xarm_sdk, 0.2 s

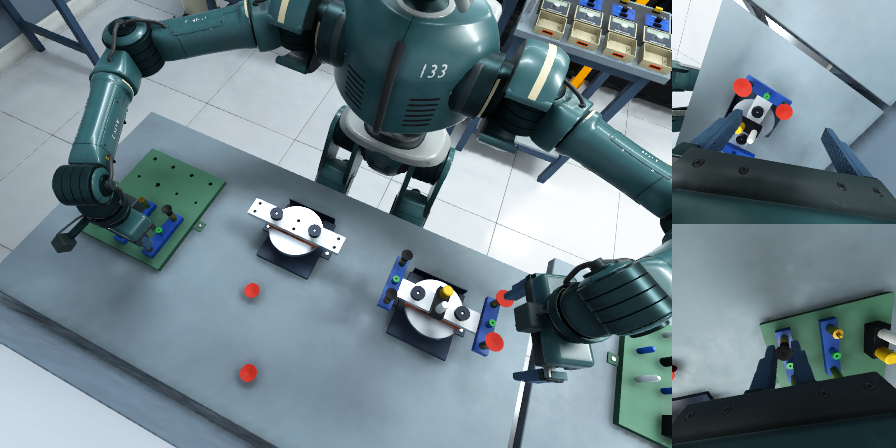R 514 -350 75, 0 -2 -100, 0 -100 2, 20. L 406 346 216, -1 1 -100, 94 33 -1, 110. Base. Camera 629 108 757, -44 -15 -89, -43 90 6
right.set_servo_cartesian([514.4, -349.8, 75.0, 178.9, 0.2, -0.2])
right.set_gripper_position(158)
left.set_servo_cartesian([406.2, 346.2, 216.2, -179.6, -0.4, 109.5])
left.set_gripper_position(850)
base.move(0.0, 0.0, 0.0)

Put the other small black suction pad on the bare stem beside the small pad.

right.set_servo_cartesian([514.3, -350.5, 67.8, 178.9, 0.6, -0.2])
right.set_gripper_position(78)
left.set_servo_cartesian([407.4, 345.7, 215.9, -179.6, -0.5, 109.5])
base.move(0.1, 0.0, 0.0)
